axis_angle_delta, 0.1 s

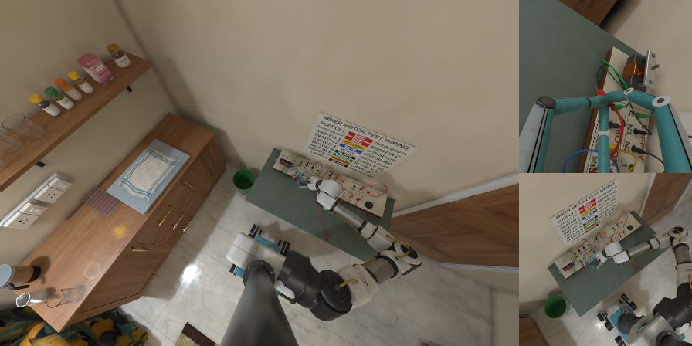R 544 10 916, 30 59 -75, 95 -20 22, 0, tips 0 -3 195, 8 2 197, -8 1 198. Base. Camera 33 20 1958, 37 20 -91, 46 -89 0

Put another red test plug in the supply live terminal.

position: 4.0 -2.8 1.0; rotation: -0.48 -0.67 0.57 20.3; gripper: 1.7; thumb: 0.0 0.9 -0.3; index: -2.6 -0.8 -1.2; middle: 2.7 -0.8 -1.3
base: 0.0 0.0 0.0
